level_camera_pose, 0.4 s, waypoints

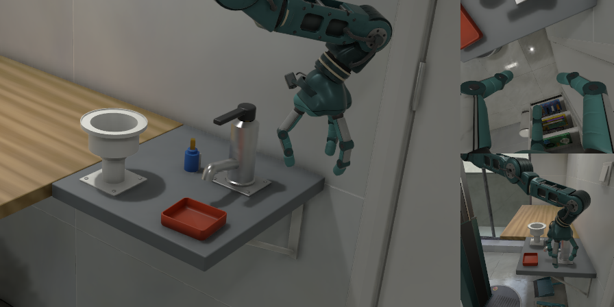R 207 582 1229, 9 100 -3, 99 -9 6, 82, tips 0 -55 153, 40 23 153, -40 23 153. Base. Camera 1606, 3 43 90, 100 -8 0
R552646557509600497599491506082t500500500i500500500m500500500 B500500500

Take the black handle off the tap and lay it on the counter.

R555641561512599495597487477061t500508499i490494498m510494498
